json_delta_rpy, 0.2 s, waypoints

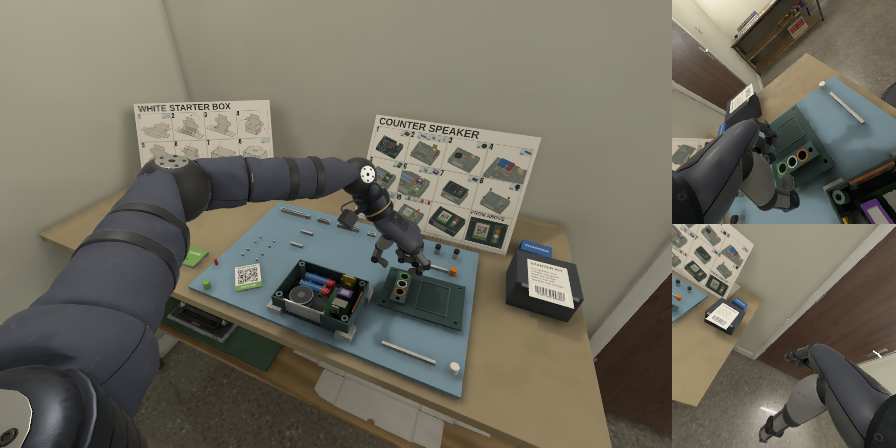R 500 -305 312, 0 0 -100, 100 0 0, 96, tips 15 -12 123, 21 106 124, 4 106 125, -13 107 122, -28 104 102. L 592 196 77, -1 1 -100, -18 98 1, 26, tips 16 -18 107, 16 -75 108, 6 -43 74, -10 -40 66, -21 -39 59. Base. Head 33 37. Camera 123 47 558, 67 43 -60, 54 -84 0

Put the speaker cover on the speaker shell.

{"right": {"position": {"x": -0.2, "y": 0.5, "z": 0.0}}, "left": {"position": {"x": 9.1, "y": -11.2, "z": -14.4}, "rotation": {"roll": 0.0, "pitch": -0.3, "yaw": 0.0}, "grip": 0.24, "thumb": {"thumb_x": 0.5, "thumb_y": -1.9, "thumb_z": -0.3}, "index": {"index_x": 0.5, "index_y": 4.4, "index_z": -0.5}, "middle": {"middle_x": 0.0, "middle_y": 0.0, "middle_z": -0.1}, "ring": {"ring_x": 0.0, "ring_y": -0.1, "ring_z": -0.5}, "little": {"little_x": 0.3, "little_y": -0.2, "little_z": -0.4}}, "head": {"pan": -0.1, "tilt": 0.0}}
